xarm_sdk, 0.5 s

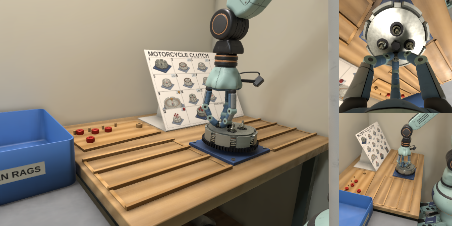R 300 45 79, 0 0 -100, -42 91 0, 11, tips 0 -12 147, 12 7 147, -12 7 147. Base. Camera -197 486 258, 85 -47 -24, -48 -88 4
arm.set_servo_cartesian([300.1, 45.2, 79.4, -180.0, 0.0, -155.0])
arm.set_gripper_position(65)
arm.move_thumb(0.0, -12.3, 146.7)
arm.move_index(12.2, 7.2, 146.7)
arm.move_middle(-12.0, 6.7, 146.6)
base.move(0.0, 0.0, 0.0)

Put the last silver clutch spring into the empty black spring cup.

arm.set_servo_cartesian([300.1, 45.2, 79.5, -180.0, 0.0, -155.0])
arm.set_gripper_position(141)
arm.move_thumb(0.0, -19.7, 146.9)
arm.move_index(16.9, 10.2, 146.8)
arm.move_middle(-16.7, 9.7, 146.7)
base.move(-0.1, 0.0, 0.0)
